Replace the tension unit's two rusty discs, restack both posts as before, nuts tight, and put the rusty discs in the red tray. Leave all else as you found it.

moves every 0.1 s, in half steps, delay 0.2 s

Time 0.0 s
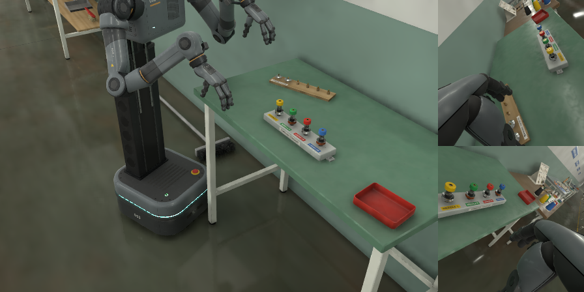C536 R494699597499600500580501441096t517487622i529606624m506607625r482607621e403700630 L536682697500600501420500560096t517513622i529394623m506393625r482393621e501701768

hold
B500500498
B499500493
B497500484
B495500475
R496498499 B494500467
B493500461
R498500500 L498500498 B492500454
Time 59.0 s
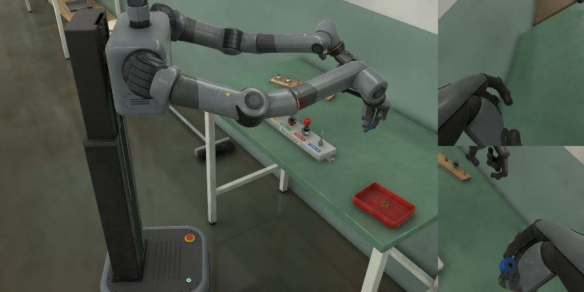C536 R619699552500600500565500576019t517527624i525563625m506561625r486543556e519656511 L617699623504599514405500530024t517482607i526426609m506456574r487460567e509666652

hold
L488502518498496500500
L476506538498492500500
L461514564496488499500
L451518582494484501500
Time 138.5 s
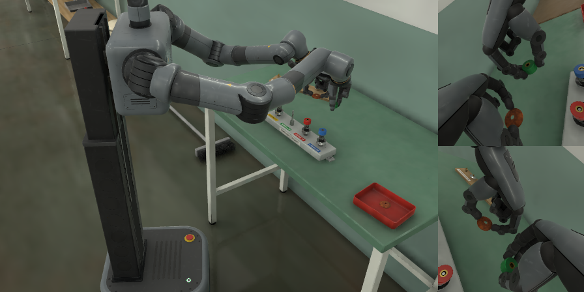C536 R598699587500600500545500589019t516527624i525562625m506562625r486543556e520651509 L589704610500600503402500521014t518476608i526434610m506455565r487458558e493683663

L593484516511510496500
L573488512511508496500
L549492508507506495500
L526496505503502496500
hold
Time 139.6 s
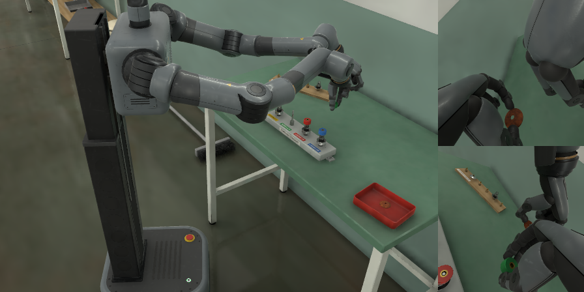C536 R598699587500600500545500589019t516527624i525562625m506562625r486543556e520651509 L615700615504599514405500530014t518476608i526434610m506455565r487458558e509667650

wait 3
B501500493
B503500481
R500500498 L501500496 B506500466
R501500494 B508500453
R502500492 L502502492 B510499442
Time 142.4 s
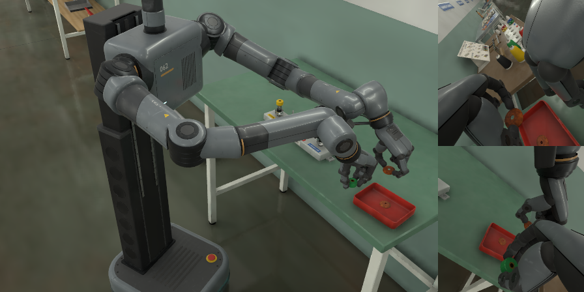C536 R589699482500600500588500548019t517527624i525562625m506562625r486543556e480651462 L618700494512599509439500579014t518476608i526434610m506455565r487458558e551668585

hold
L500518500
L500540500
L500566500
L502580500
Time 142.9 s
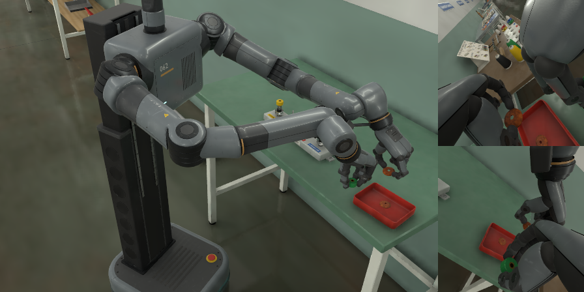C536 R588699482500600500588500548019t517527624i525562625m506562625r486543556e479651462 L617702495512599509439500579014t516475608i526434610m506455565r487458558e551668585

L500580502
L500570500t501499499i500505498m500500501
L500562500i500504498m500501502r500501502
L500558500
L500556500m500500502r500501502
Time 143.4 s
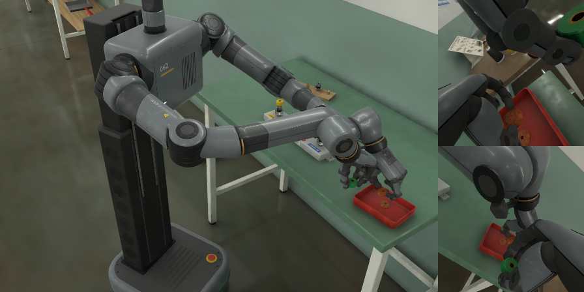C536 R588699482500600500588500548019t517527624i525562625m506562625r486543556e479651462 L618722495512599509439500580014t516476608i526434610m506455566r487458558e548674584

L498552500t501499499
L498540500
L500526500500498500500i500503499
Lt500499500i500501500
Lt499500500i500499500
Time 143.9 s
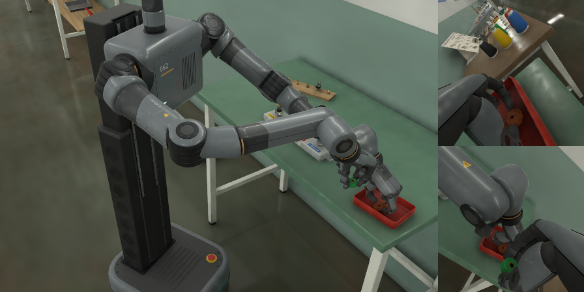C536 R588699482500600500588500548019t517527624i525562625m506562625r486543556e479651462 L617736494512599509439500579014t517476608i526434610m506456568r487459560e544678581

Lt499502500i500498500
Lt500503500i500498500
Rt501514496 Lt500506500i500494500m500501502r500500502
Li501493499m500501504r500501504
Lm500500505r500501504
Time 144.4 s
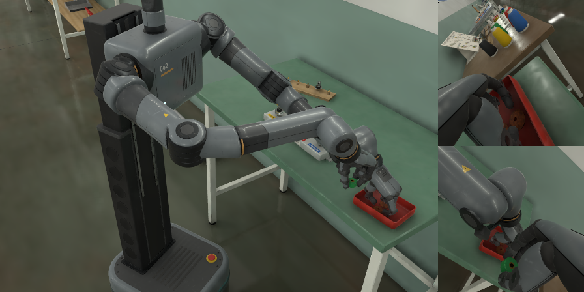C536 R588699482500600500588500548019t517527624i525562625m506562625r486543556e479651462 L617736494512599509439500579018t517478608i526432610m506456568r487459560e544678580

Li500498499m500500504r500501504
Lt501500500
hold
Lm500500501
hold
hold
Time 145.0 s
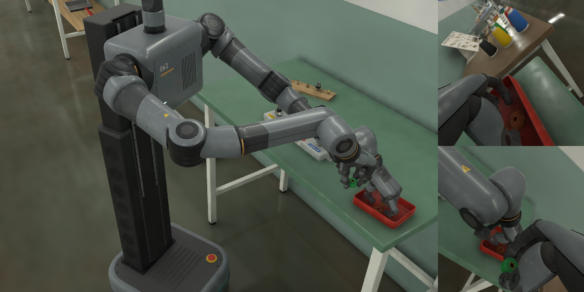C536 R588699482500600500588500548019t516527623i525562625m506563625r486543556e479651462 L617736495512599509439500579024t517482608i526426609m506456575r487460566e544678580

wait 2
L500498502
hold
Rt503513497m500496498
L500500500
hold
L500496500
L500482500
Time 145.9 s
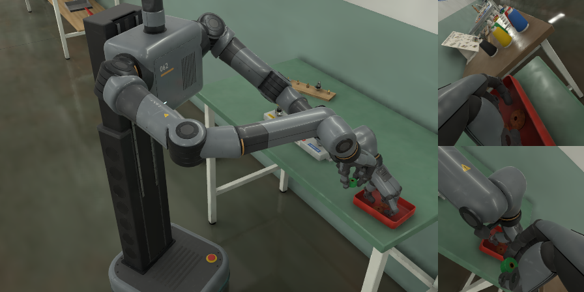C536 R588699482500600500588500548019t517527624i525562625m506562624r486543556e479651462 L617736495512599509439500579024t517482608i526426609m506456575r487460566e544678581

L500466500
L498454500
L498446500
L500432502
L500416500e520474512
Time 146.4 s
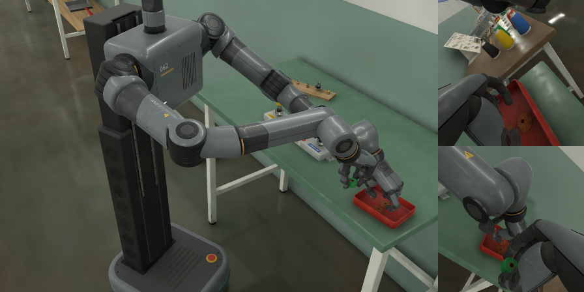C536 R588699482500600500588500548019t517527624i525562625m506562624r486543556e479651462 L617730495512599509439500579024t517482608i526426609m506456575r487460566e545677582

L500402500500502500500
L498400500
L498418502
L498442500
L500472500
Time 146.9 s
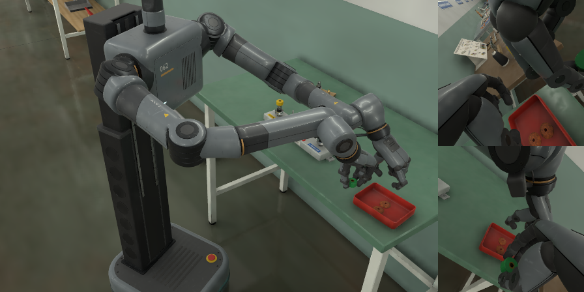C536 R588699482500600500588500548019t517527624i525562625m506562624r486543556e479651462 L617705495512599508439501579024t517482608i526426609m506456575r487460566e551669585

hold
hold
hold
B500500501
B499500507
B497500519
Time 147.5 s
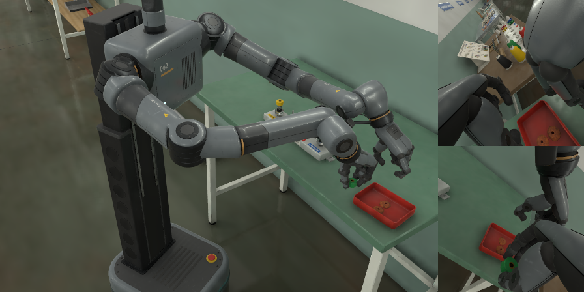C536 R588699482500600500588500548019t517527624i525562625m506562624r486543556e479651462 L618699495512599509439500579024t517482608i526426609m506456575r487460566e551668585

L501500504 B494500534
R501498506 B492500547
L500498508 B491499557
R500498508 L499498506 B489499565
B488499571
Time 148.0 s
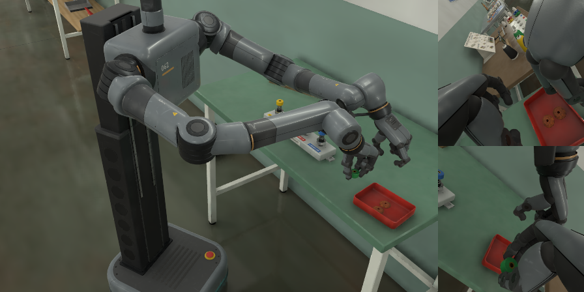C536 R594699496500600500584500555019t517527624i525562625m506562624r486543556e487651467 L622700511511599510433500574024t517482608i526426609m506456575r487460566e548668595

B487499575
L498498502 B487499576
L500498502 B487499575
B488499572
B489499565
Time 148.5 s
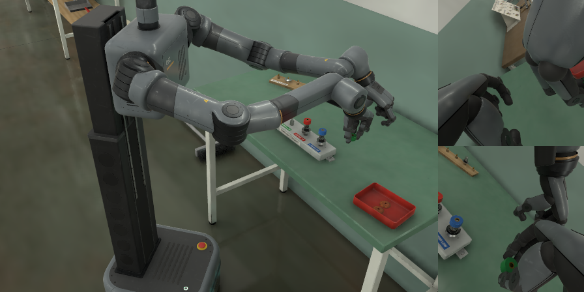C536 R602699547500600500564500577019t517527624i525562625m506562624r486543556e510651491 L624700570508599513414500551024t517482608i526426609m506456575r487460566e527668632

B490499556
Rt501513496m500497499 L499500496 B492499546
R501500496 L499500494 B494500534
R501500496 L501500494 B497500521
R501500494 B499500508
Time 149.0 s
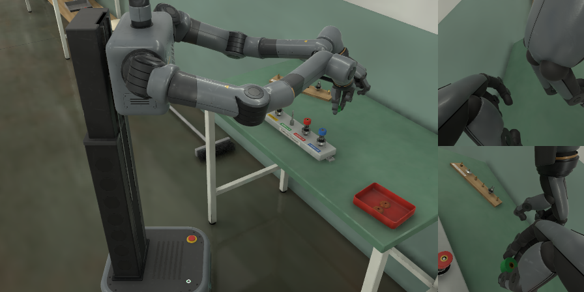C536 R599699583500600499547500588019t517527624i525562625m506562624r486543556e519651507 L616699610505599514405500533024t517482608i526426609m506456575r487460566e511668649

L503500494
hold
hold
hold
hold
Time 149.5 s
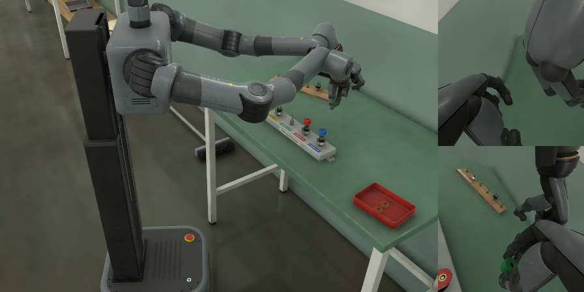C536 R598699589500600500544500590019t516527623i525562625m506562625r486543556e521651510 L614699616504599514404500529024t517482608i526426609m506456575r487460566e508668651

R500500500
hold
hold
hold
L490504520498496500500
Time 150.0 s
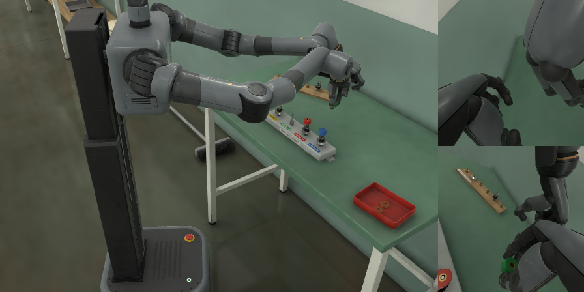C536 R598699589500600500544500590019t516527623i525562625m506562625r486543556e521651510 L614699616504599514404500529024t517482608i526426609m506456575r487460566e508668651

L479508545496492499500
L468514571494486499500
L458518592494482501500
L451522603494480501500
L451522603492480500500
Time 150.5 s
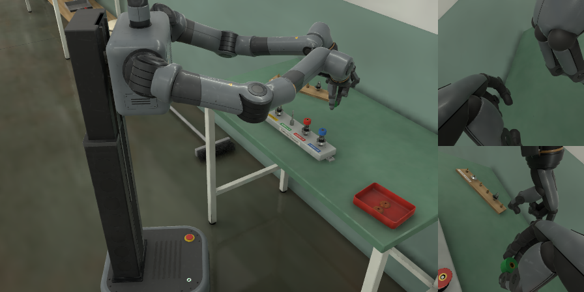C536 R598699589500600500544500590019t516527623i525562625m506562625r486543556e521651510 L610701625504599512403501523024t517482608i526426609m506456575r487460566e503672658

L454522601492480500500
L454520601494480501500
L452520599494480501500
L452522601492480500500e440508547
Rt503513497 L452522601492480500500
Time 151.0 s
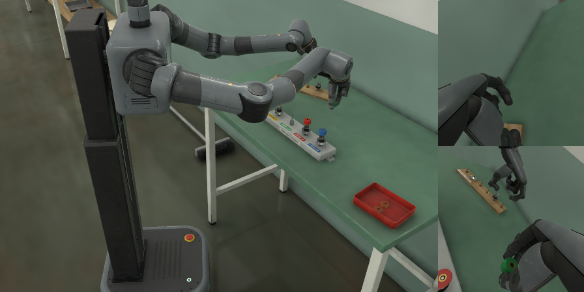C536 R598699589500600500544500590019t516527623i525562625m506562625r486543556e521651510 L596708655502600505400502503024t517482608i526426609m506456575r487460566e484680676

L452522601494480501500
L452522601494478501500
L452522601492478500500
L454522599492480500500
L455520595494482501500
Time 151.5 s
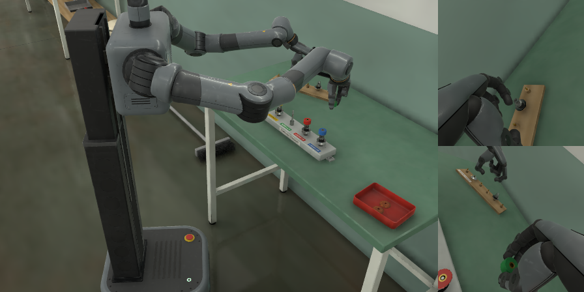C536 R598699589500600500544500590019t517527623i525562625m506562625r486543556e521651510 L584713679502600499401502485024t517482608i526426609m506456575r487460566e471681684

L463516576494486499500
L473512556496488499500
L486506528
hold
hold
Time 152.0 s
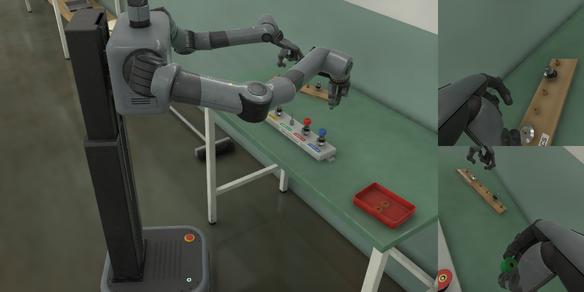C536 R598699589500600500544500590019t517527623i525562625m506562625r486543556e521651510 L573718702503600492405501469024t517482608i526426609m506456575r487460566e460681689

hold
hold
hold
L500500498
hold
hold
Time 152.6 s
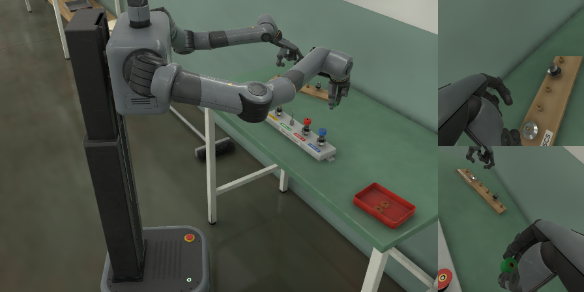C536 R598699589500600500544500590019t517527623i525562625m506562625r486543556e521651510 L573718702503600493405501469024t517482608i526426609m506456575r487460566e460681689

hold
L500514500
L500530500
L500546500
L500552500
L500552500
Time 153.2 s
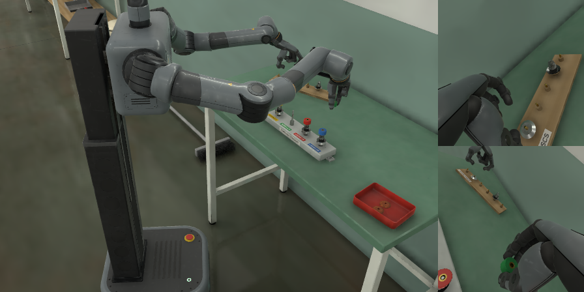C536 R598699589500600500544500590019t517527623i525562625m506562625r486543556e521651510 L574721702503600493405501469024t517482608i526426609m506456575r487460566e460682688

Rt501513497 L500546500
L500536500
L500524500
L500510500
hold
